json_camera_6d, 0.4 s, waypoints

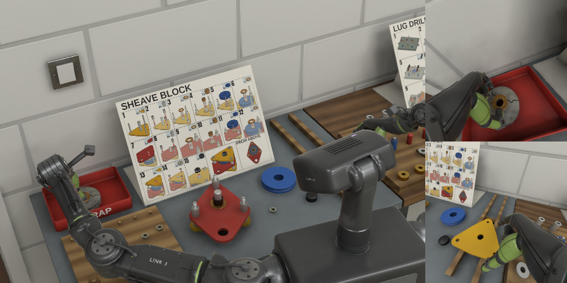R 421 28 1751, -43 83 36, -42 -53 73, 69, tips 15 -10 124, 15 104 124, 6 44 74, -10 40 66, -22 39 60. L -372 141 1737, 32 66 68, 50 49 -72, 30, tips 16 -16 107, 16 -79 108, 6 -44 74, -10 -41 66, -21 -39 60. Base. Camera 1178, -5 -80 -60
{"right": {"position": [0.421, 0.028, 1.751], "rotation": [-0.801, -0.161, -0.577, -0.422, -0.532, 0.734], "gripper": 0.069, "thumb": [0.015, -0.010, 0.124], "index": [0.015, 0.104, 0.124], "middle": [0.006, 0.044, 0.074], "ring": [-0.010, 0.040, 0.066], "little": [-0.022, 0.039, 0.060]}, "left": {"position": [-0.372, 0.141, 1.737], "rotation": [0.805, -0.567, 0.175, 0.499, 0.489, -0.715], "gripper": 0.030, "thumb": [0.016, -0.016, 0.107], "index": [0.016, -0.079, 0.108], "middle": [0.006, -0.044, 0.074], "ring": [-0.010, -0.041, 0.066], "little": [-0.021, -0.039, 0.060]}, "base": [0.000, 0.000, 0.000]}

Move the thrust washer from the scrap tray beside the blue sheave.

{"right": {"position": [0.421, 0.028, 1.751], "rotation": [-0.796, -0.161, -0.583, -0.426, -0.535, 0.729], "gripper": 0.070, "thumb": [0.015, -0.011, 0.124], "index": [0.015, 0.104, 0.124], "middle": [0.006, 0.044, 0.074], "ring": [-0.010, 0.040, 0.066], "little": [-0.022, 0.040, 0.060]}, "left": {"position": [-0.371, 0.164, 1.749], "rotation": [0.805, -0.567, 0.175, 0.500, 0.489, -0.715], "gripper": 0.031, "thumb": [0.016, -0.016, 0.107], "index": [0.016, -0.078, 0.107], "middle": [0.007, -0.044, 0.074], "ring": [-0.010, -0.040, 0.066], "little": [-0.021, -0.039, 0.060]}, "base": [0.000, 0.000, 0.000]}
